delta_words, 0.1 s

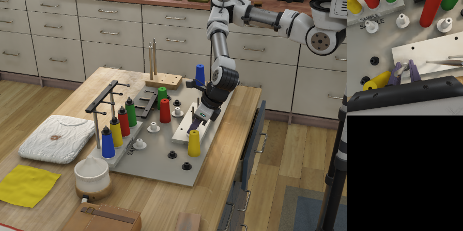R 52 841 1288, -43 89 15, 31 -1 95, 21. Base. Camera 897, -1 52 85, 100 1 0

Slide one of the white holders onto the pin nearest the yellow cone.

R down 6 tipaway 0 close 5 B500500500
